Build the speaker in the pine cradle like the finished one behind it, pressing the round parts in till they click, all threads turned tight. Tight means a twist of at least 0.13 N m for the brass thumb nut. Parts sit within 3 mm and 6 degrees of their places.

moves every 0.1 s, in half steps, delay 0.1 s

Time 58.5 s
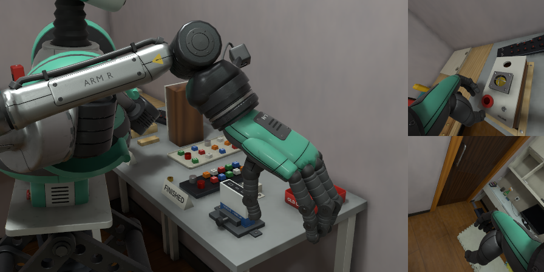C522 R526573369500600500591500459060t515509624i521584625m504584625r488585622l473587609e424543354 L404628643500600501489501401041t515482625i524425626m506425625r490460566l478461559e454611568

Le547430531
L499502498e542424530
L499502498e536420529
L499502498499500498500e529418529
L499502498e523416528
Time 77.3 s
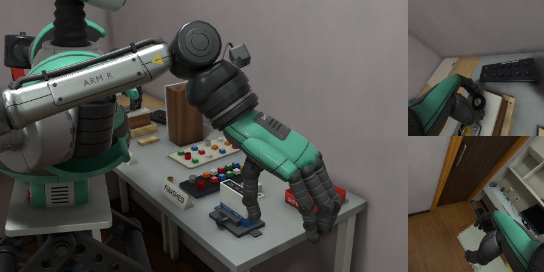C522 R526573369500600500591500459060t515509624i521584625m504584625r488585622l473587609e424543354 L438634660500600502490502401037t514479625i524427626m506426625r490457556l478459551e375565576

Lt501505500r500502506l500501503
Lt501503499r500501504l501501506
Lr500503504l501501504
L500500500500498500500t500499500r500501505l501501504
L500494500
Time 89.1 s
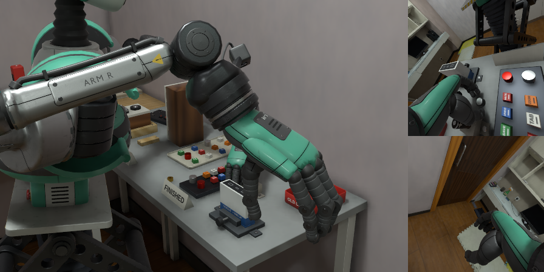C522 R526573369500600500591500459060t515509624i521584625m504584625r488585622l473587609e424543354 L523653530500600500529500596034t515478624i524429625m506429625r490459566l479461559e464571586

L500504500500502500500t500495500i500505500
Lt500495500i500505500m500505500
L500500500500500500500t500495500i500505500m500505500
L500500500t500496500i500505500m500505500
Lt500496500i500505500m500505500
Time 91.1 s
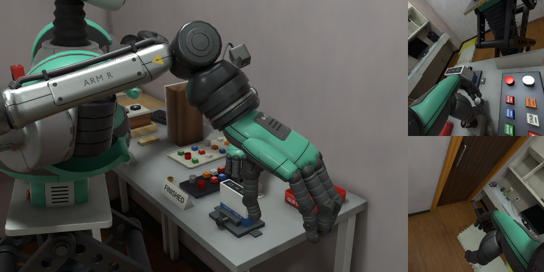C522 R526573369500600500591500459060t515509624i521584625m504584625r488585622l473587609e424543354 L523645530500600500530500595014t515468624i524439625m506439625r490459557l479459552e463568587

Lr499499499l500499499
hold
hold
hold
Le491522501
Le487538502
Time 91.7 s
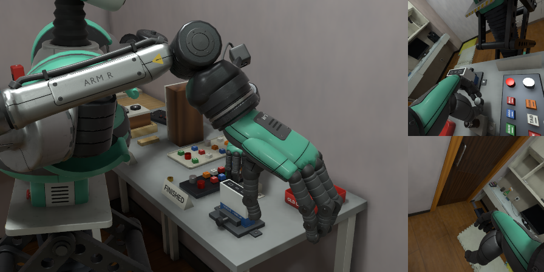C522 R526573369500600500591500459060t515509624i521584625m504584625r488585622l473587609e424543354 L523643530500600500530500595014t515468624i524439625m506439625r490458556l478458551e463567587

Le486542500
L501500502502500499500e486542497
Le487542494
Le488542493
Le489542491
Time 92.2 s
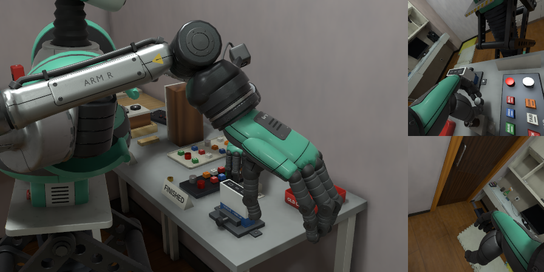C522 R526573369500600500591500459060t515509624i521584625m504584625r488585622l473587609e424543354 L523643531500600500529500596014t515468624i524439625m506439625r490458556l478458551e459578587

hold
L500498500e495514496
hold
hold
hold
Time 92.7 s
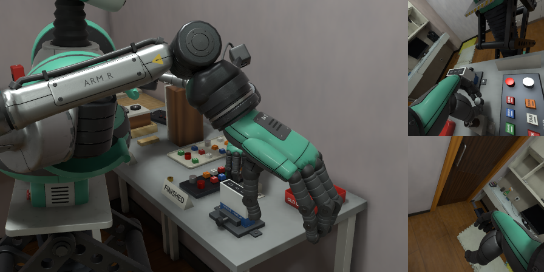C522 R526573369500600500591500459060t515509624i521584625m504584625r488585622l473587609e424543354 L523643531500600500529500596014t515468624i524439625m506439625r490458556l478458551e458585586

L500470500500494500500
L495440503500488500500
L482418517500480500500
L465414531500474500500
L447432550500470500500
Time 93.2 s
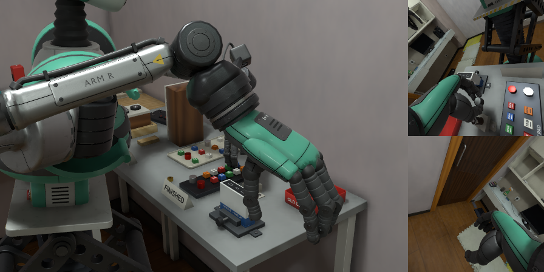C522 R526573369500600500591500459060t515509624i521584625m504584625r488585622l473587609e424543354 L520630533500600500519500598014t515468624i524439625m506439625r490458556l478458551e454581589

L430460564500468500500
L421482572498470501500
L420494575498472501500
L420500575498474501500
L420500575500474500500
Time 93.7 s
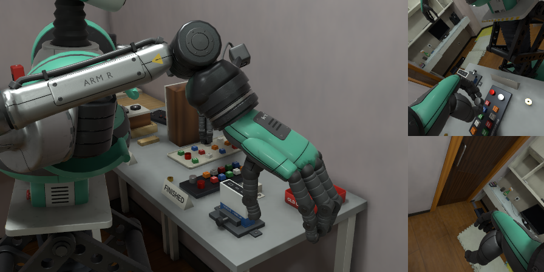C522 R526573369500600500591500459060t515509624i521584625m504584625r488585622l473587609e424543354 L501622551501600500491500600014t515468624i524439625m506439625r490458556l478458551e425567597

L419500576500474500500
L419500576498474501500e403428471
L420500578498474501500
L422498578500472500500
L421500577500472500500
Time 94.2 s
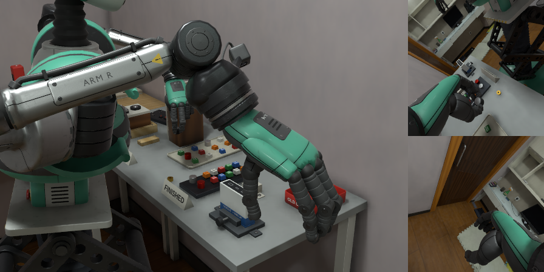C522 R526573369500600500591500459060t515509624i521584625m504584625r488585622l473587609e424543354 L480623572501600499467501594014t515468624i524439625m506439625r490458556l478458551e398548591

L420500575500474500500
L421500577500474500500
L421500577498474501500
L421500577498474501500
L421500577500474500500
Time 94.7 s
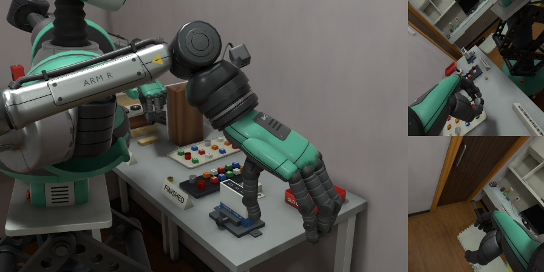C522 R526573369500600500591500459060t515509624i521584625m504584625r488585622l473587609e424543354 L458623592502600499445502583014t515468624i524439625m506439625r490458556l478458551e383538580

L421500577500474500500
L421500577501472502500
L420500578501472502500e479512483
L420500578498474501500e479524487
L420500575498474501500e481534493
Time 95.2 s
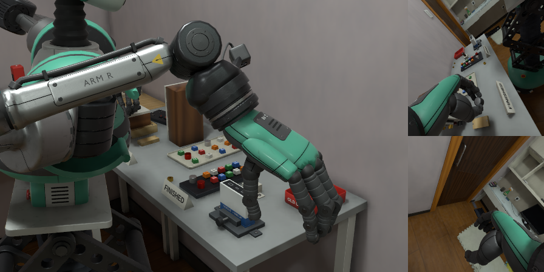C522 R526573369500600500591500459060t515509624i521584625m504584625r488585622l473587609e424543354 L436623613502600500426502567014t515468624i524439625m506439625r490458556l478458551e375537573

L421500577500474500500e485534496
L423500576500474500500e491538501
L429504569501476502500e496538505
L448514552501482502500e502530511
L468524531501490502500t502489497i498507498r500499499
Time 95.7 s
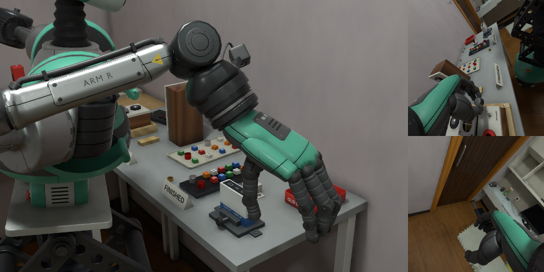C522 R526573369500600500591500459060t515509624i521584625m504584625r488585622l473587609e424543354 L416623632502600499412502548014t515468624i524439625m506439625r490458556l478458551e372547573

L487518513501496502500
L498506504
hold
hold
L500508500
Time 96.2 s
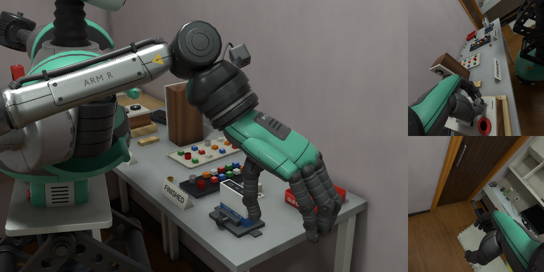C522 R526573369500600500591500459060t515509624i521584625m504584625r488585622l473587609e424543354 L413626635502600500411502545014t515469624i523439625m506439625r490457556l478458551e373550574

L499516498e498516501
L500518500498500501500e498522501
L500514500e498520501
L500512500
L500512500
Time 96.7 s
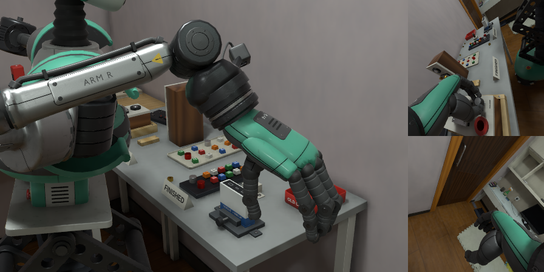C522 R526573369500600500591500459060t515509624i521584625m504584625r488585622l473587609e424543354 L413630635501600499411502545014t515469624i523439625m506439625r490457556l478458551e373553574

hold
hold
hold
L499506498
L499512498t500491498i499505498m500504498
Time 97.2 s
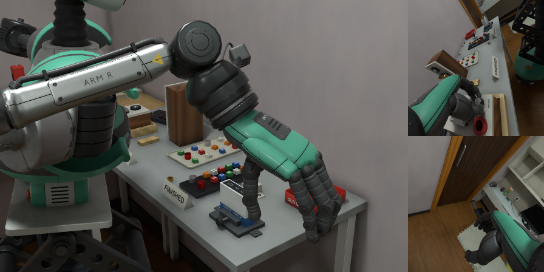C522 R526573369500600500591500459060t515509624i521584625m504584625r488585622l473587609e424543354 L413631635501600499411501545014t515469624i523439625m506439625r490457556l478458551e373554575

Lt500497499i500502499m500501499
Lt500501500i500499500m500499500
Li500498500m500498500
Lt500502500i500498500m500498500
Lt500502500i500497500m500498500
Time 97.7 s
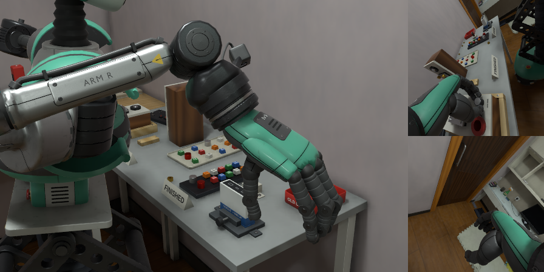C522 R526573369500600500591500459060t515509624i521584625m504584625r488585622l473587609e424543354 L413632635501600499411501545018t515470624i523438625m506437625r490457556l478458551e373555575

Lt500505500i500495500m500495500r500501501l500501501
Lt500503500r500501502
Lr500501505l501502505
Lr500501504l501501503
Lr500501506l501501506
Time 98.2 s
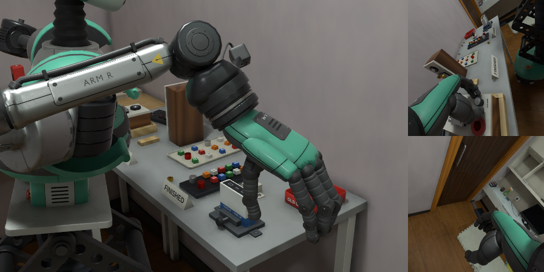C522 R526573369500600500591500459060t515509624i521584625m504584625r488585622l473587609e424543354 L413632635501600499411501545027t515474624i523432625m506432625r490458559l478460554e373555575

L500494500r500501505
L500478500r500501505l500501504
L502470499t500495500i500504500m500504500
L507480496i500505500
L513492494501500502500t500495500m500504500
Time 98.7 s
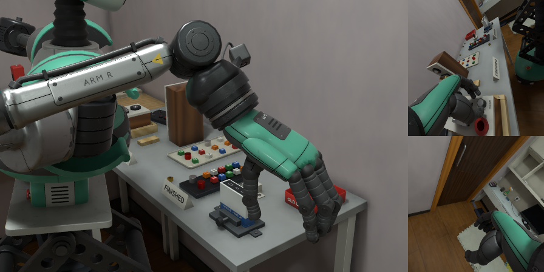C522 R526573369500600500591500459060t515509624i521584625m504584625r488585622l473587609e424543354 L413628635501600499411501545023t515472624i523434625m506434625r490460566l478461559e372554574

L514498493t500496500i500504500m500504500
L513502494501502502500t500497500i500502500m500501500
L507508496t500500501
L502514499t500499500i500501500m500501500
L500516500t501494498i500504499m500504499r500500499l501500499
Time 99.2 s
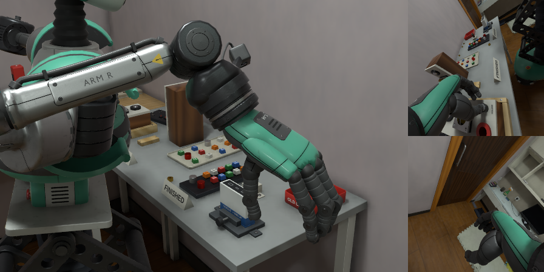C522 R526573369500600500591500459060t515509624i521584625m504584625r488585622l473587609e424543354 L416629633500600500411500546015t515468625i523439625m506437625r490460566l478461559e372553573

L500520500t500499499i501500500m500499500r500500501l501500500
L503526501i501500500m500501500
L503528501t500501501i500499501r500500501l500500501
hold
L503520501t500499501
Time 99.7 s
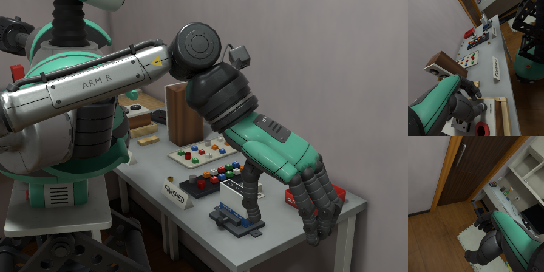C522 R526573368500600500591500459060t515509624i521584625m504584625r488585622l473587609e424543354 L415630633499600501411499545013t515468624i524440626m506439625r490460566l479461560e372553574

L501506502t500499501
L501492502t500505501i500494500m500494501
L501484502t500509501i500492500m500493501
L500480500
Lt500503500m500497500
